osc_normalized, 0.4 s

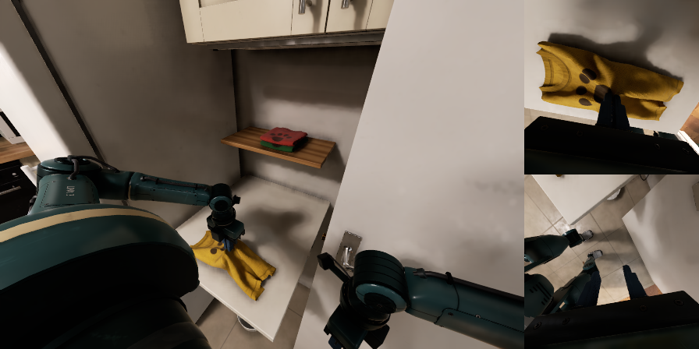R 306 19 983, 0 1 -100, 98 -18 0, 40. L 313 382 935, 0 0 -100, 15 -99 0, 3. Base. Head 40 32. Camera 98 57 1450, 65 54 -53, 64 -77 0

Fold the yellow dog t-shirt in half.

[0.000, 0.000, 0.000, 0.000, 0.000, 0.000, 0.26, 0.002, 0.000, -0.070, 0.006, 0.004, 0.000, 0.98, 0.000, 0.000, 0.000, 0.000, 0.000]
